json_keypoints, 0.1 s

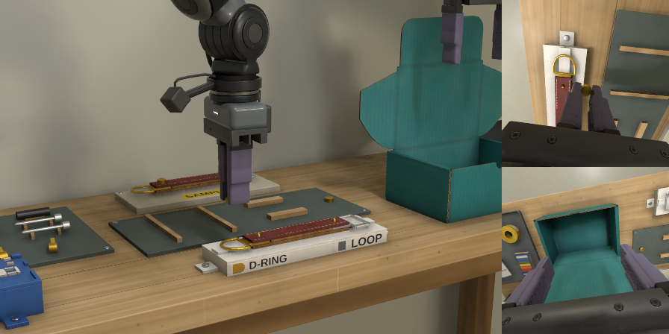R 253 20 237, 0 0 -100, 0 100 0, 94. L 269 431 77, 0 0 -100, 100 -10 0, 14. Base. Camera -568 900 358, 83 -49 -25, -51 -86 0
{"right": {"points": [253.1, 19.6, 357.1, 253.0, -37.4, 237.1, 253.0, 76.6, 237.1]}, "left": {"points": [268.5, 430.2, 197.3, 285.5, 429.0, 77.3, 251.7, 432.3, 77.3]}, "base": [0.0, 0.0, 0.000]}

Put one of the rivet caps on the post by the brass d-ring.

{"right": {"points": [253.1, 19.9, 357.2, 253.1, -37.2, 237.2, 253.1, 76.8, 237.2]}, "left": {"points": [237.6, 415.2, 188.4, 248.0, 413.8, 68.4, 228.2, 416.4, 68.3]}, "base": [0.2, 0.1, 0.000]}
